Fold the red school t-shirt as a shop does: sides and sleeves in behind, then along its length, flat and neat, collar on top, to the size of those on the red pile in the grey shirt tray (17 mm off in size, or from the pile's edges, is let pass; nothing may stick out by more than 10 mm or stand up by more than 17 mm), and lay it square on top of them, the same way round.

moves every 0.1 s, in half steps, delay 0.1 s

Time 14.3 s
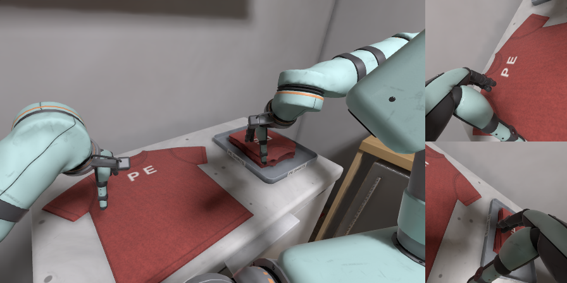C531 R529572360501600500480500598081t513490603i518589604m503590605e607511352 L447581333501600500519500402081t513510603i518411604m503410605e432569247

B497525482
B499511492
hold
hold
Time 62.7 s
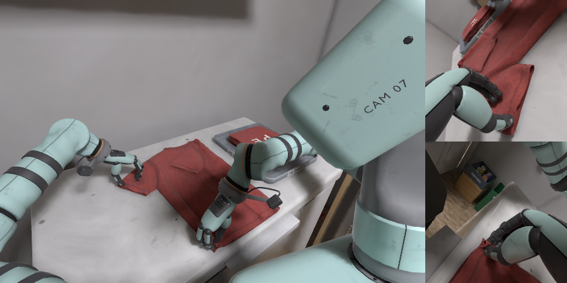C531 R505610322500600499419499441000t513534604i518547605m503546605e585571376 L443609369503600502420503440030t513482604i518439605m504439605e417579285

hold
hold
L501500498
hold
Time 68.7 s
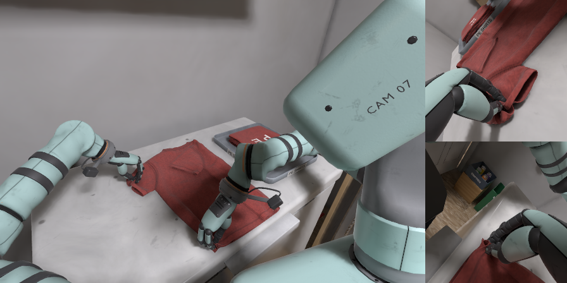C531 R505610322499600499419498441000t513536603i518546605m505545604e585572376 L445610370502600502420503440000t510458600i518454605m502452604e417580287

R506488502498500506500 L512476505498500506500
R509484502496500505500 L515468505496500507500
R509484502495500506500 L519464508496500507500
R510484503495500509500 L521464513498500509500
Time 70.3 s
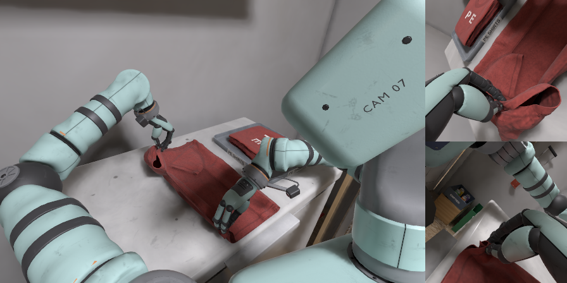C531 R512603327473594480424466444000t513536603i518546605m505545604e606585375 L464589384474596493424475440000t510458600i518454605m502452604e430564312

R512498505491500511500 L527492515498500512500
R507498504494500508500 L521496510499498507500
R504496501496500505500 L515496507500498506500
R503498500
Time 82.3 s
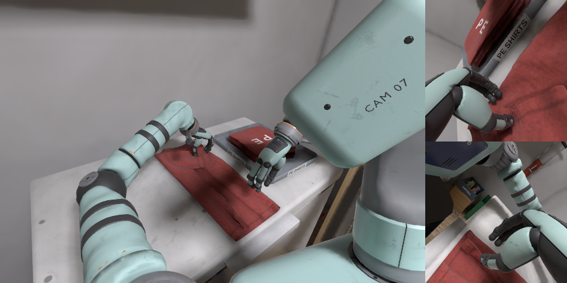C531 R533585342486599490421483441024t512521604i517557605m503558605e624567374 L495608408491599511420500440032t512483605i518439605m503438605e447581328

L500500497
L501500498
L501500498
L500500497
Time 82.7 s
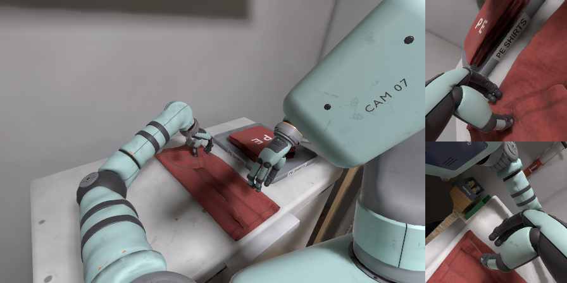C531 R533585342486599490421483441024t512521604i517557605m503558605e624567374 L495609409491599511420500440032t512483605i518439605m503438605e447582328

L498500499
L498502499
hold
hold
Lt501501499
L498502499
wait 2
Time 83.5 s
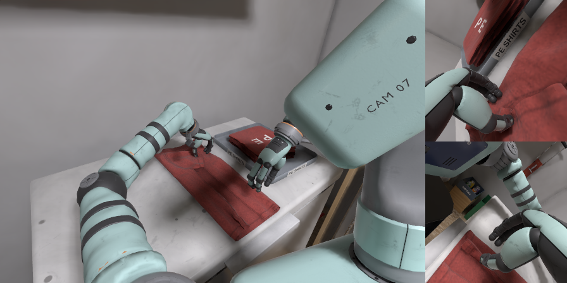C531 R533585342486599490421483441024t512521604i517557605m503558605e624567374 L494609409491599511420500440032t513483604i518438605m503438605e447582328

Lt500502501
Lt500498500i500502500m500501500
Lt501493499i500505499m500503499
Lt501490499i500507499m500504499
Lt501492499i500505499
Lt500497500i500502500
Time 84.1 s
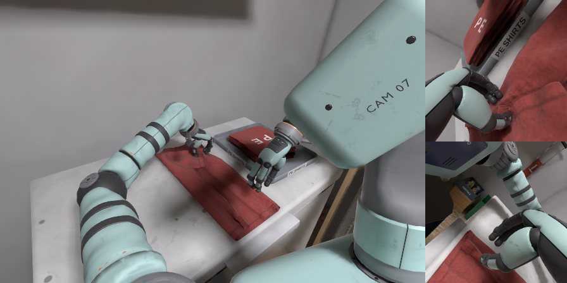C531 R533585342486599490421483441024t512521604i517557605m503558605e624567374 L494609409491599511420500440023t513478603i518443604m503442604e447582328

L500496497
L501490498t500501501m500501501
L501484498t500502501i500499501m500500501
L500474497m500501501
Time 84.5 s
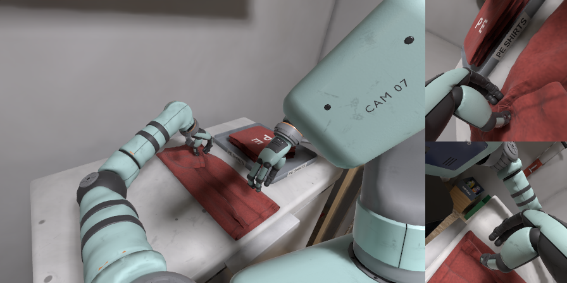C531 R533585342486599490421483441024t512521604i517557605m503558605e624567374 L494608409491599511420500440021t513477604i518444605m503443605e447581328

L501464496i500500501
L503460497t500503500i500498500m500498500
L503460497t500505500i500496500m500495500
L500466497
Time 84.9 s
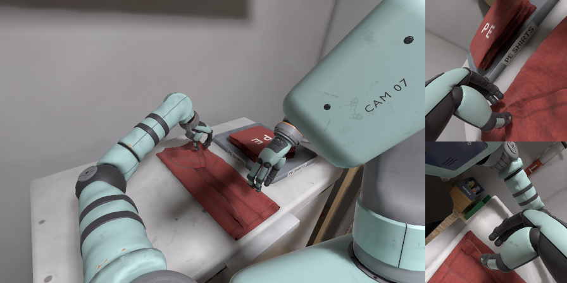C531 R533585342486599490421483441024t512521604i517557605m503558605e624567374 L495600409491599511420500440026t512480604i518441605m503441605e447577329

L500480497i500497500
hold
hold
R500496500500502500500 L498494496500498500500
R502496504500506500500 L497492495500496500500
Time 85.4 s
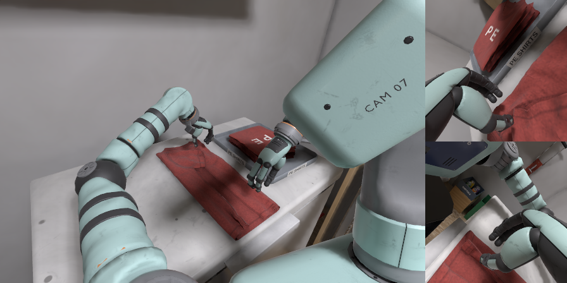C531 R533585342486599490421483441024t512521604i517557605m503558605e624567374 L494598409491599511420500440032t512483604i518439605m503438605e448575329

R504494511500512497500 L495488493500494497500
R503494515500516497500 L495484490500492497500
R502494520500518497500 L493480489498490499500
R503492524500522494500 L492478488498488499500
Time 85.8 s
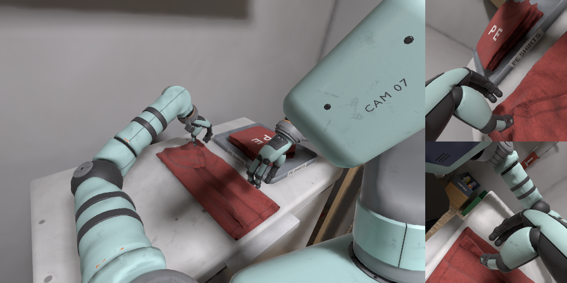C531 R533584346487599491415484449024t512521604i517557605m503558605e627564373 L493596407492599511423501436032t512483604i518439605m503438605e445574328

R505492528500528494500 L489474485500484497500
R506492534500532494500 L487472484500482497500
R504492535501532493500 L489472482498482496500
R503492537501534493500 L489476482498482496500
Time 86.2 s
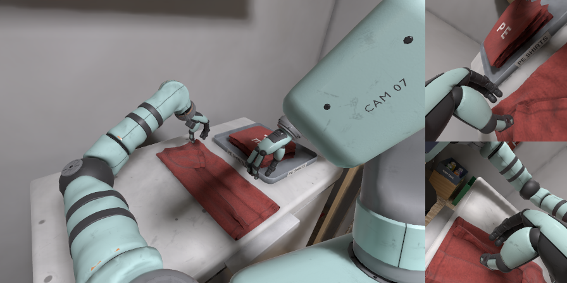C531 R534583352489599493407487466024t512521604i517557605m503558605e630561372 L491591405492599509430501428032t512483604i518439605m503438605e443571326

R502492538500534494500 L489482482498480496500
R501494535500534494500 L491486482498480496500
R501496535501534496500 L491488482498482496500
R501498535501532496500 L491490482500482497500
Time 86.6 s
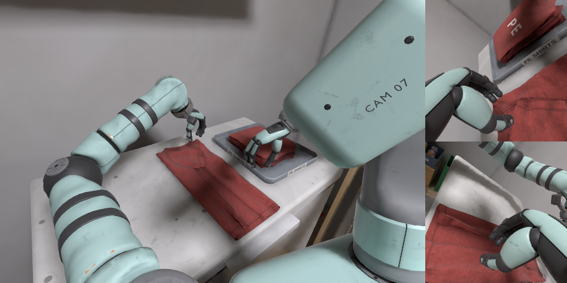C531 R534582360493600494401492491024t512521604i517557605m503558605e632557370 L489588401494600507442502419032t512483604i518439605m503438605e439569323

R500498534500530497500 L493492484500480497500
R498496533501530498500 L493494484498480499500
R500496534501532498500 L493494484498480499500
R500498534501532498500 L491494482498480499500
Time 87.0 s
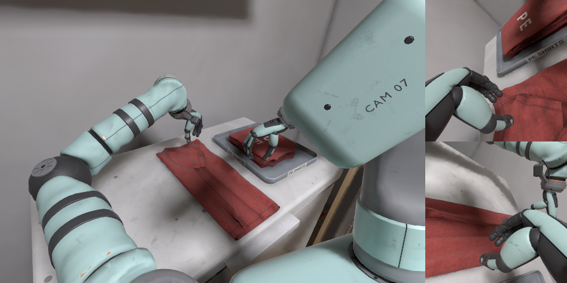C531 R534582370494600496402495518024t512521604i517557605m503558605e632553369 L487587398495600505456503410032t512483604i518439605m503438605e435566319

R498498533503532497500 L493494481498480499500
R498498533501530496500 L494494482497480497500
R498498533500530497500 L494494482498482496500
R498498533501532498500 L496494483500482497500
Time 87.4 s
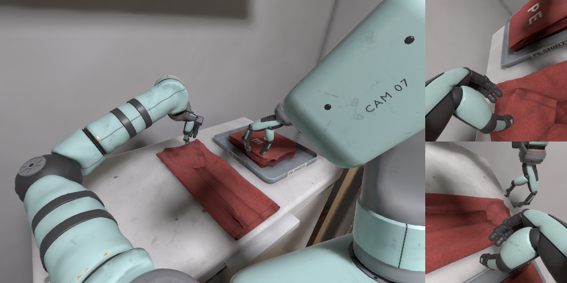C531 R534583377495600498408497538024t512521604i517557605m503558605e631551369 L485586395496600504469502405032t512483604i518439605m503438605e434564317

R498498533501532498500 L494494482498480499500
R498498533501530498500 L497494482498480499500
R497500531503530497500 L497496482498480499500
R497500531501532496500 L497496482498480499500
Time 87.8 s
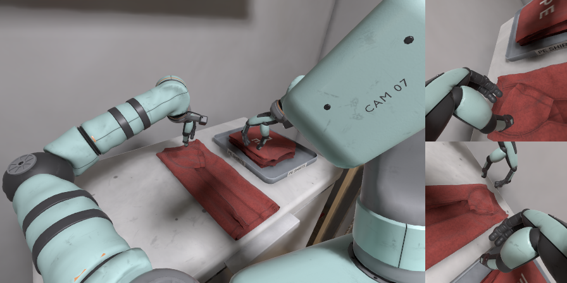C531 R534583385496600499419498559024t512521604i517557605m503558605e628549370 L484585391498600503484502401032t512483604i518439605m503438605e432562315

R494500532501532498500 L497496482498482499500
R494502532501530498500 L497494482498482499500
R495502527501528498500 L499496483498482499500
R496500523501526498500 L500496484500484497500
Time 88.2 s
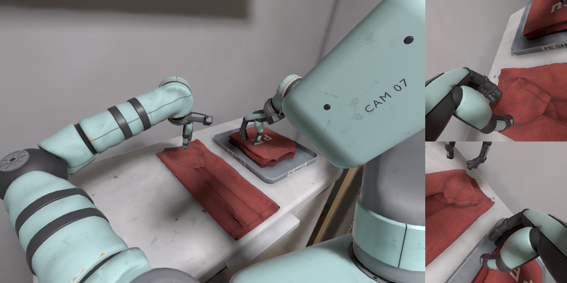C531 R533584392498600499436499576024t512521604i517557605m503558605e623547371 L484585387498600501499501400032t512483604i518439605m503438605e431559313

R496500520501520498500 L500496487498486499500
R497500516501516498500 L502496488498488499500
R498500512501514498500 L501496490498492499500
R498498509500512500500 L501496493500494500500
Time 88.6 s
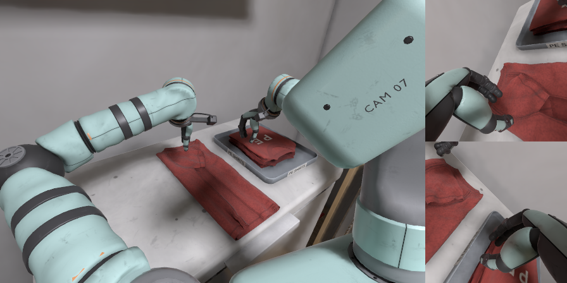C531 R532585398499600500449500586024t512521604i517557605m503558605e619545372 L484585385500600500510500400032t512483604i518439605m503438605e431556313

R499498504 L502496494500496500500
R500498500500502500500 L501498496
hold
hold
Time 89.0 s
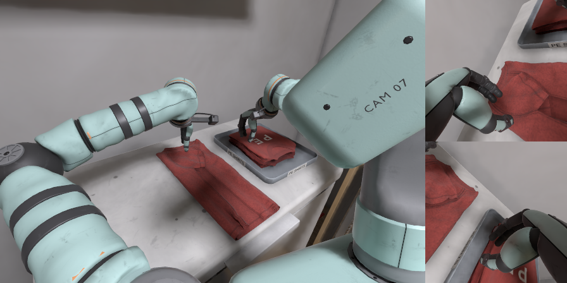C531 R531585399500600500454500589024t512521604i517557605m503558605e617545372 L484585384500600500513500401032t512483604i518439605m503438605e431556313

hold
B498497504
B491488514
B483476528
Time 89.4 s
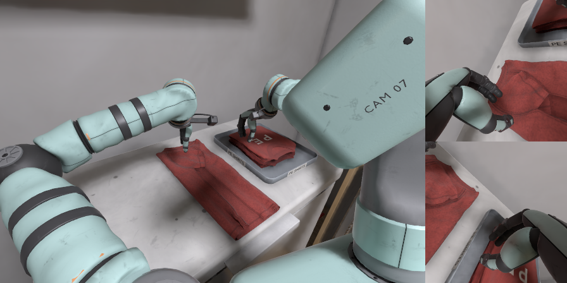C531 R530585399500600500453500588024t512521604i517557605m503558605e617545372 L483585383500600500514500401032t512483604i518439605m503438605e431556312

L511490493 B477465541
B472457550
B469452554
B468451556
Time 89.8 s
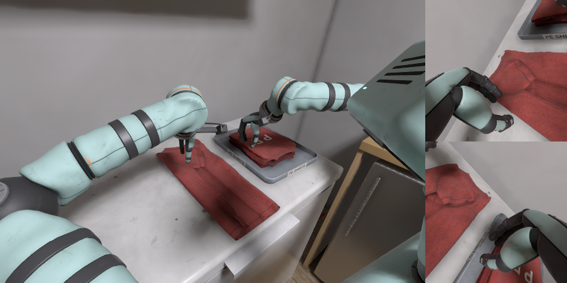C531 R531585389500600500442500581024t512521604i517557605m503558605e620544374 L486585367500600500526500404032t512483604i518439605m503438605e442555293

B469454554
B473459548
R498498499 B478467539
B485478526
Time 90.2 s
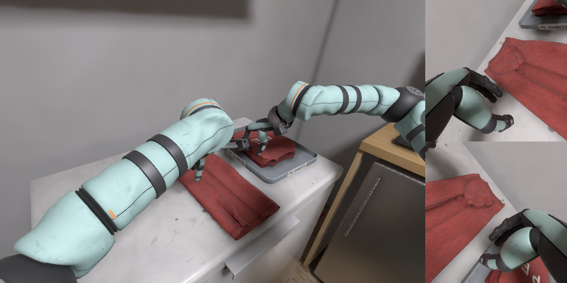C531 R534585378499600500430500571024t512521604i517557605m503558605e623545378 L492585350500600500541500409032t512483604i518439605m503438605e461556268

B493490512
hold
hold
hold
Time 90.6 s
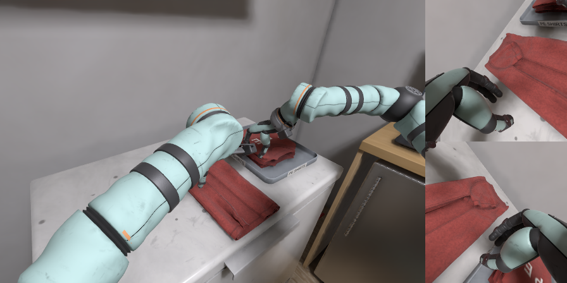C531 R533585376500600500428500569024t512521604i517557605m503558605e623545379 L493585347500600500544500410032t512483604i518439605m503438605e467556261

hold
hold
hold
hold
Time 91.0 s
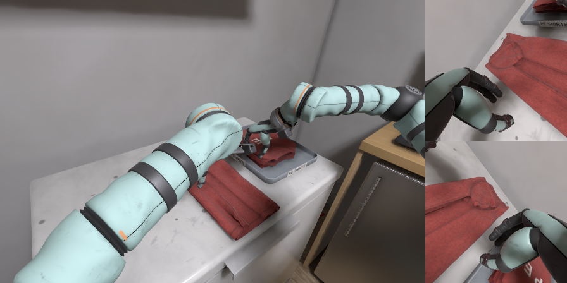C531 R534585376500600500428500569024t512521604i517557605m503558605e624545379 L494585346500600500544500410032t512483604i518439605m503438605e467556262

hold
hold
hold
Lt508496501i500493500m500498501
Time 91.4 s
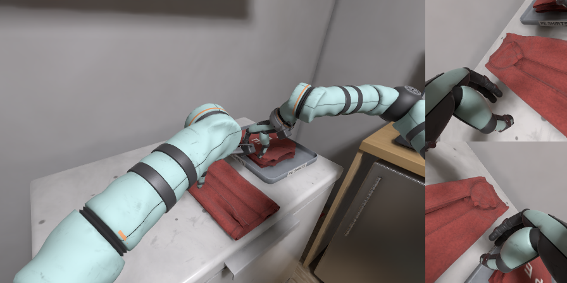C531 R534585376500600500428500569024t512521604i517557605m503558605e624545379 L493585346500600500544500410032t512483604i518439605m503438605e467556262

Lt530483496i501477498m500487503
Lt543465485i503456489m500458498
Lt537451470i504452479m500443485
Lt509445462i504464478m500452481
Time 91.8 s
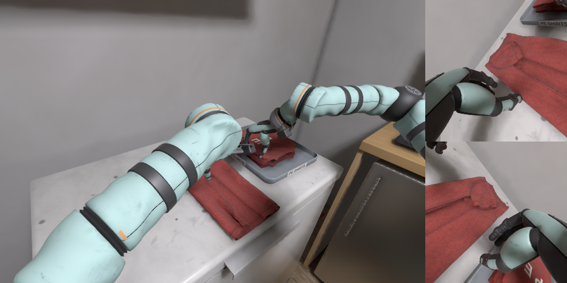C531 R534585376500600500428500569024t512521604i517557605m503558605e624545379 L493585346500600500544500410042t555454593i520398597m503401606e467556262

Lt491458469i502482485m500476485
Lt488478483m501491492
Lt491493496i500497497m501494493
Lt495498500m500495495
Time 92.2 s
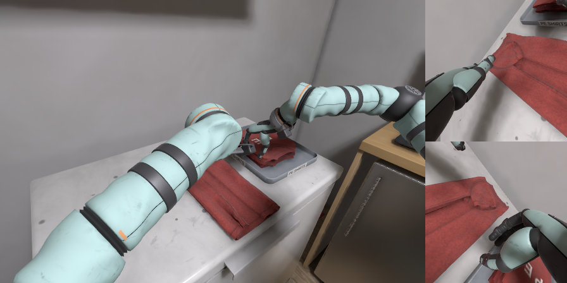C531 R534585376500600500428500569024t512521604i517557605m503558605e624545379 L493585346500600500544500410023t550414562i522381583m504376590e467556262

Rt508503500i501508501m500502501
Rt529516496i502523500m500513504
Rt542533484i503545490m500539501
Rt536547470i504551479m500561485
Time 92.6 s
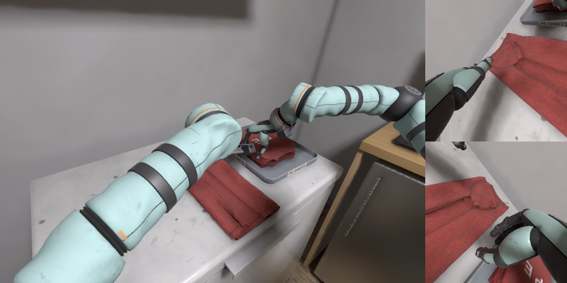C531 R534585376500600500428500569028t530528604i519572606m503565608e624545379 L493585346500600500544500410025t547413563i522379581m503371586e467556262

Rt509552462i503538480m501553480
Rt495538470i502518487m501530483
Rt488521483i500506494
Rt493508494i500503496m500507493
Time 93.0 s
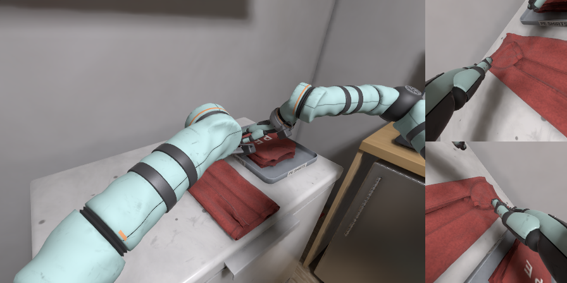C531 R534585376500600500428500569025t553582565i522616586m504623591e624545379 L493585346500600500544500410025t546413563i522379581m503371586e467556262

R501498498t495503500i500504495m500505495
R498504499502500501500 L502504501502500501500
R496514499503502503500t498501500i500502498 L502514504503498503500
R492528501506504505500 L503528508507496504500
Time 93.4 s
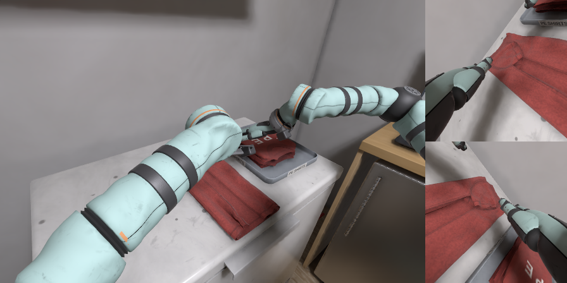C531 R533586376499600501428499569025t547587563i522620581m504628586e624545379 L493586347499600501545501410025t546413563i522379581m503371586e467556262

R490538502508504506500 L504538511509496505500
R489544501509504508500 L504544514510494506500
R489548501509506508500t501500500 L504548514510494506500
R489548501511506509500 L504546511512494508500
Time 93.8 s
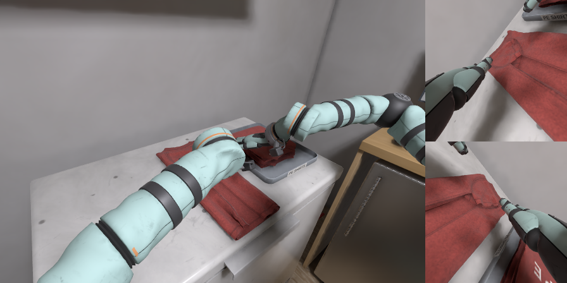C531 R530597377494600507431490572025t547587563i522621581m504629586e621551380 L494597350495600508548510413025t546413563i522379581m503371586e467563264

R490544499511506509500 L505544510512494508500
R493540499511506509500t498501500 L505542507511494509500
R496538499512506508500t497501500 L503538503511494509500
R498536499509504505500 L503534500509496505500
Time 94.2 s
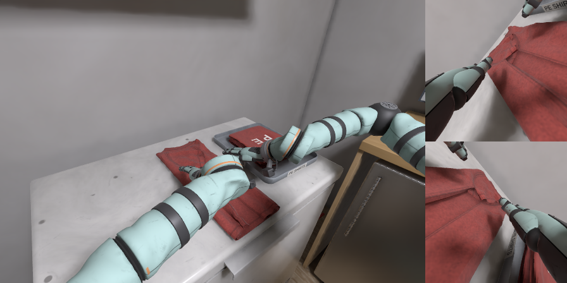C531 R528606378488598515435481573025t547587563i522621581m504629586e619556381 L494606352489598515551519416025t546413563i522379581m503371586e467569265

R501532498505502504500t499500500 L501532498506496502500
R503530497t501500500 L501530498502498501500
R501526498 L503526500
R501522498 L503522500
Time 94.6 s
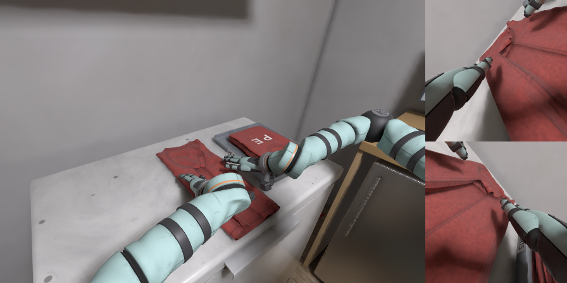C531 R528613378487597518436478574025t546588563i522621581m504629586e617562381 L494613353487597518552522418025t546413563i522379581m503371586e467575265

R501518498 L501518498
R501514498 L500512497
R501506498 L501508498
R501502498
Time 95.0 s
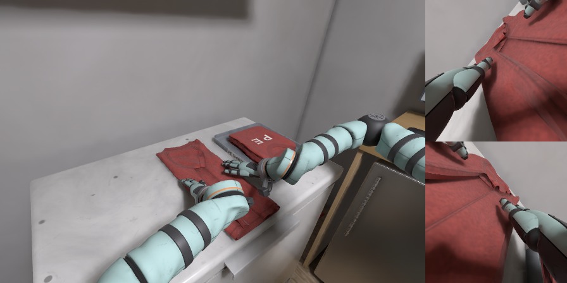C531 R528618378487597518436478574025t546587563i522621581m504629586e617565381 L494618353487597518552522418025t546413563i522379581m503371586e468578265

hold
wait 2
R503498497 L501498498
R503500497
R504502498 L503498497
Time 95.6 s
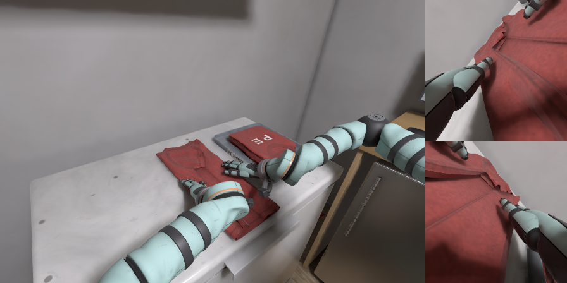C531 R528618378487597518436478574025t546587563i522621581m504629586e617566381 L494618353487597518552522418025t546413563i522379581m503371586e468578265

R504502498 L503498497
R503502497
R503502497 L501498498
R503502497 L501500498
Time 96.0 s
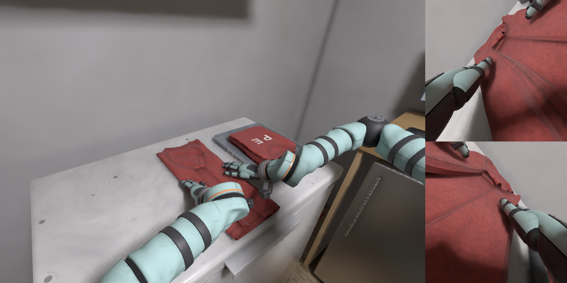C531 R528619377486597518436478574025t546587563i522621581m504629586e617567381 L494618353487597518552522418025t546413563i522379581m503371586e468578265

R501502498
R501504498 Lm501500500
R503502497
Ri500499501 L501500498
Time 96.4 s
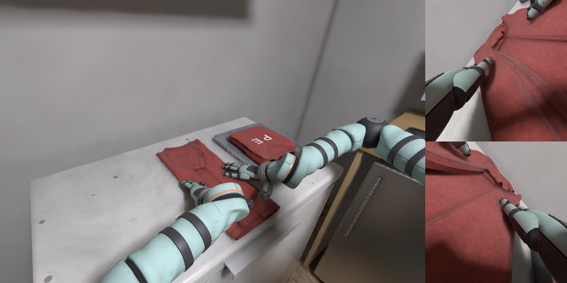C531 R528620377486597518436477574026t546587563i522621580m504630584e617567381 L494618353487597518552522418025t546413563i522379581m503371585e468579265

R501500498
Ri500498502m499498502 Lm500501501
Rm499497503
Ri501498503
hold
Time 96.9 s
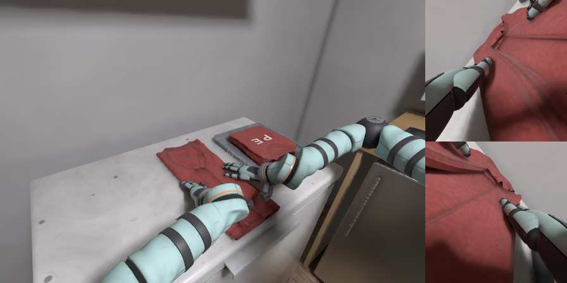C531 R528620377486597518436477574026t546587563i522621580m503630584e617567381 L494619353487597518552522418025t546413563i522379581m504371585e468579265

Ri501497503m500497504
Ri500498502
Ri500498502 L501498498
Ri500497503m500496504 L501500498
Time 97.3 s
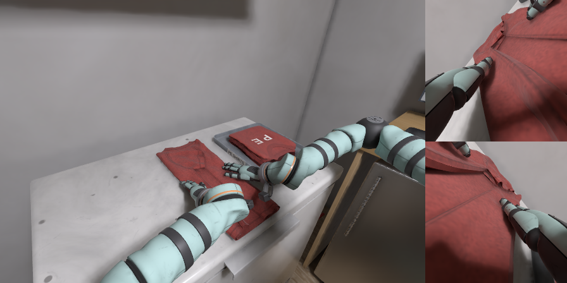C531 R528620377486597519436477574025t546587563i523621581m504630585e617567381 L494619353487597518552522418025t546413563i522379581m504371586e468579265

L503502497
Rm500496504 L503504500
L503502500
Li500501501
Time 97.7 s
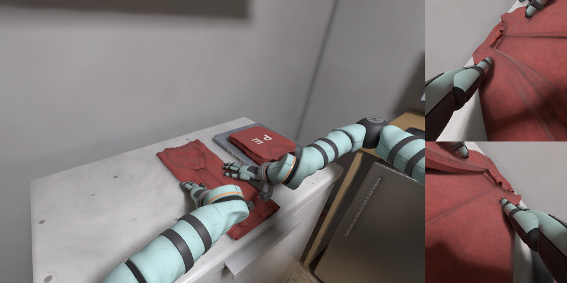C531 R528620377486597519436477574025t546587563i522620581m504629585e617567381 L494620352487597518552523418025t546413563i522379581m504371586e468579265

hold
hold
R503494500m500496504 L501492498i501502501
R503488500 L501486498
R501478498497502497500m500497504 L500478500
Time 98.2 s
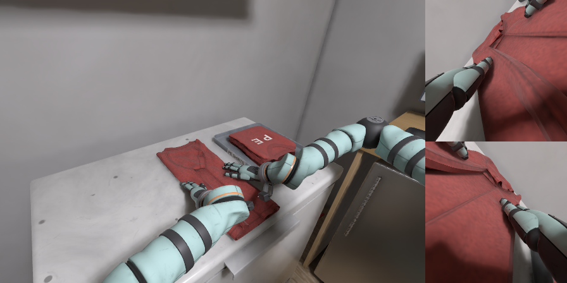C531 R528620377486597519436477574024t546587563i523620582m504628586e617567381 L494620352487597518552523418025t546413563i522379581m504371586e468579265

R502470501 L500470500
R500468503i500501499m500501499 L497468500i500499500
R497468503i500502498m500502497 L495468503
R494470508m500503497 L491470508
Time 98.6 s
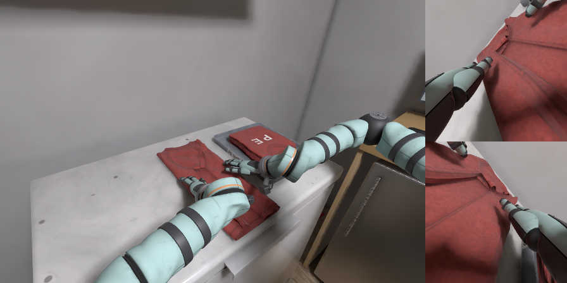C531 R528614378487598518437478574022t546587563i523619583m504626589e617563381 L493614353487597518552522418025t546413563i523380581m504372586e467576265

R490470515m500502498 L488470514
R485470521m500501499 L484470518
R482472524 L483472520
R485478521 L484476518
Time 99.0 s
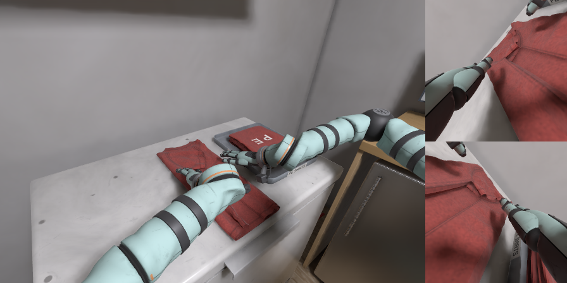C531 R526609381487598517437479574024t546587563i523620582m504629586e617561381 L491609356487598518552522418025t546413563i523380582m504372586e468573266

R489482517 L488482514
L495490506
R500494500
hold
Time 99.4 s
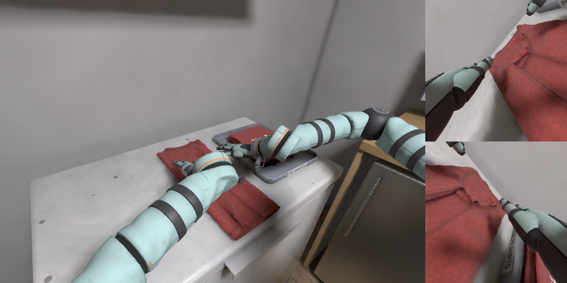C531 R523606385487598517437479574024t546587563i523620582m504629586e616560381 L488605359487598518552522418025t546413563i523380582m504372586e468572267

hold
R497510500 L502508504
R495524503502500501500 L503520508
R493526505 L504528511
R495526503 L504530511
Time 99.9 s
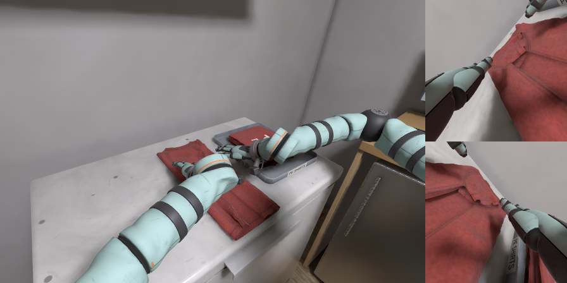C531 R522608386487598518437478574024t546587563i523620582m504629586e615562381 L488608360487597518552522418025t546413563i523380582m504372586e469574268

R497534500e493520499 L503536505
R500542497e493524499 L503542500
R503538497e496526499 L503538497
R503528497e497520500 L501526498
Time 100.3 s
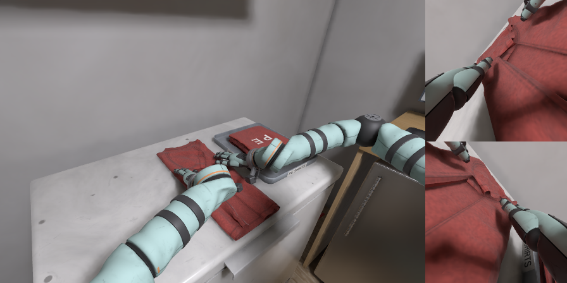C531 R521618386487597518437478574024t546587563i523620582m504629586e613568380 L488618362487597518552522418025t546413563i523380582m504372586e470580269

R501514498 L501512498
R501500498 L501500498i499500500
R500484500 L501484498m500501502
R499468502m500497503 L500468500e500478506
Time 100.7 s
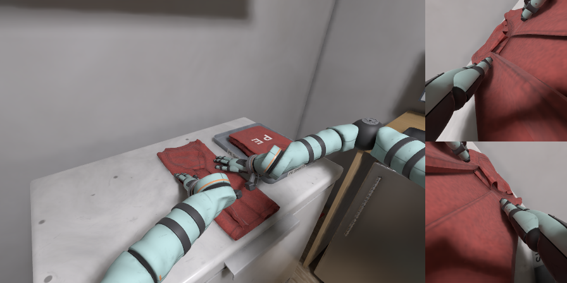C531 R521620386486597519437477574026t546587563i522621580m503631583e613568380 L488620362486597518552523418026t546413563i523379581m504370584e470581269

R495458509 L494458508
R486458520m500500501 L486458520
R473474535 L473474535
R465496547 L465496544
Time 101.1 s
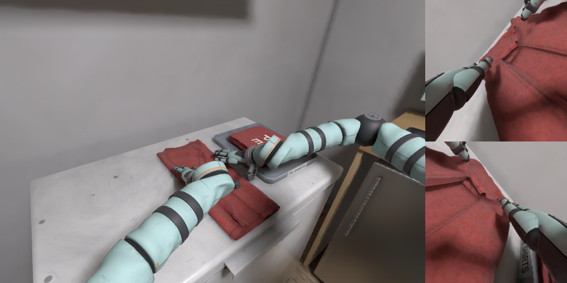C531 R519613389487597518437478574024t546587563i522620581m503628586e613565380 L487613364487597518552522418025t546413563i522379581m504371586e470576270

R477520533m500500499 L477520530
R494536510m500499500 L492534509
R501532498 L501532498
R503522497m500499500 L504524495
